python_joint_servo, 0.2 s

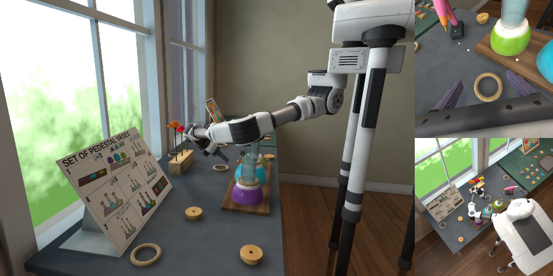R joints -56 78 101 90 -125 -79 -85, 685 -50 846, -38 -63 -68, -86 52 0, 97. Torso joints 678. Base. Camera 232 1028 1255, 42 -87 -26, -90 -44 0
arm.servo_j([-0.976, 1.354, 1.764, 1.568, -2.186, -1.373, -1.491])
arm.gripper.move(0.097)
torso.move(0.678)
base.move(0.000, 0.000, 0.000)

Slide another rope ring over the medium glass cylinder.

arm.servo_j([-0.971, 1.324, 1.793, 1.547, -2.163, -1.354, -1.466])
arm.gripper.move(0.105)
